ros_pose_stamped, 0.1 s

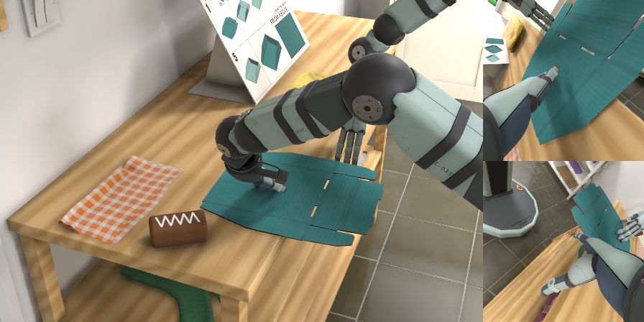R 435 -243 795, 0 -26 -97, -3 97 -26, 81, tips 12 -4 105, 23 120 81, 7 133 81, -15 122 82. L 543 92 806, 1 21 -98, -4 98 21, 27, tips 47 -88 62, 23 -121 81, 6 -133 80, -15 -122 81. Base. Camera 184 941 1502, 35 -77 -53, -91 -40 -2
right_pose: {position: {x: 0.4345, y: -0.2428, z: 0.7948}, orientation: {x: 0.017, y: -0.991, z: 0.130, w: 0.000}}
right_gripper: {position: 0.0806}
right_thumb: {thumb_x: 0.0120, thumb_y: -0.0037, thumb_z: 0.1047}
right_index: {index_x: 0.0225, index_y: 0.1203, index_z: 0.0814}
right_middle: {middle_x: 0.0073, middle_y: 0.1327, middle_z: 0.0809}
right_ring: {ring_x: -0.0148, ring_y: 0.1220, ring_z: 0.0819}
left_pose: {position: {x: 0.5431, y: 0.0919, z: 0.8064}, orientation: {x: -0.018, y: 0.994, z: 0.106, w: 0.006}}
left_gripper: {position: 0.0267}
left_thumb: {thumb_x: 0.0469, thumb_y: -0.0875, thumb_z: 0.0620}
left_index: {index_x: 0.0230, index_y: -0.1210, index_z: 0.0810}
left_middle: {middle_x: 0.0065, middle_y: -0.1326, middle_z: 0.0805}
left_ring: {ring_x: -0.0146, ring_y: -0.1222, ring_z: 0.0812}
base: {forward: 0.0000, left: 0.0000, turn_left: 0.000}

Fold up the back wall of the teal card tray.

right_pose: {position: {x: 0.4351, y: -0.2229, z: 0.7963}, orientation: {x: 0.017, y: -0.991, z: 0.130, w: 0.001}}
right_thumb: {thumb_x: 0.0124, thumb_y: -0.0035, thumb_z: 0.1047}
right_index: {index_x: 0.0226, index_y: 0.1207, index_z: 0.0810}
right_middle: {middle_x: 0.0041, middle_y: 0.1311, middle_z: 0.0831}
left_pose: {position: {x: 0.5436, y: 0.0927, z: 0.7973}, orientation: {x: -0.017, y: 0.992, z: 0.125, w: -0.001}}
left_gripper: {position: 0.0234}
left_thumb: {thumb_x: 0.0469, thumb_y: -0.0877, thumb_z: 0.0621}
left_index: {index_x: 0.0223, index_y: -0.1208, index_z: 0.0814}
left_middle: {middle_x: 0.0039, middle_y: -0.1261, middle_z: 0.0891}
left_ring: {ring_x: -0.0150, ring_y: -0.1219, ring_z: 0.0816}
base: {forward: 0.0002, left: 0.0001, turn_left: 0.000}
